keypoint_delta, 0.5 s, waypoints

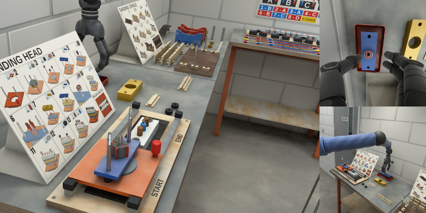R -230 413 1147, 0 100 -1, 96 0 -28, 60, tips 0 -41 176, 15 41 177, -15 40 178. Base. Camera 521, 4 44 90, 99 -10 0

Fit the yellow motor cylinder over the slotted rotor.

R638494503495499498506499503t500499501i500500501m500500500 B500500501
